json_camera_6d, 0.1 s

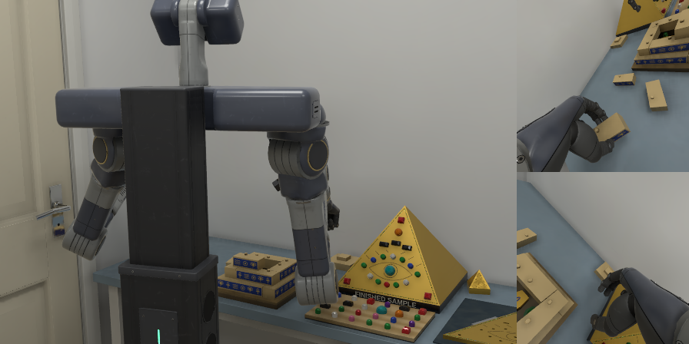R 163 187 1697, 1 98 18, 31 -18 93, 42, tips 15 18 124, 24 75 125, 6 75 125, -10 41 66, -22 39 59. L -261 190 1885, 1 98 18, -91 9 -41, 29, tips 16 -24 124, 23 -69 125, 7 -68 125, -10 -41 58, -21 -40 53. Base. Camera 1423, -2 -98 -18
{"right": {"position": [0.163, 0.187, 1.697], "rotation": [-0.951, -0.043, 0.306, 0.309, -0.178, 0.934], "gripper": 0.042, "thumb": [0.015, 0.018, 0.124], "index": [0.024, 0.075, 0.125], "middle": [0.006, 0.075, 0.125], "ring": [-0.010, 0.041, 0.066], "little": [-0.022, 0.039, 0.059]}, "left": {"position": [-0.261, 0.190, 1.885], "rotation": [0.424, 0.161, -0.891, -0.905, 0.089, -0.415], "gripper": 0.029, "thumb": [0.016, -0.024, 0.124], "index": [0.023, -0.069, 0.125], "middle": [0.007, -0.068, 0.125], "ring": [-0.010, -0.041, 0.058], "little": [-0.021, -0.040, 0.053]}, "base": [0.000, 0.000, 0.000]}

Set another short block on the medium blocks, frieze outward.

{"right": {"position": [0.163, 0.187, 1.697], "rotation": [-0.951, -0.043, 0.306, 0.309, -0.178, 0.934], "gripper": 0.042, "thumb": [0.015, 0.018, 0.124], "index": [0.024, 0.075, 0.125], "middle": [0.006, 0.076, 0.125], "ring": [-0.010, 0.041, 0.065], "little": [-0.021, 0.039, 0.059]}, "left": {"position": [-0.228, 0.157, 1.856], "rotation": [0.296, 0.171, -0.940, -0.955, 0.067, -0.288], "gripper": 0.015, "thumb": [0.018, -0.052, 0.115], "index": [0.022, -0.055, 0.121], "middle": [0.005, -0.055, 0.120], "ring": [-0.010, -0.041, 0.057], "little": [-0.021, -0.041, 0.051]}, "base": [0.000, 0.000, 0.000]}
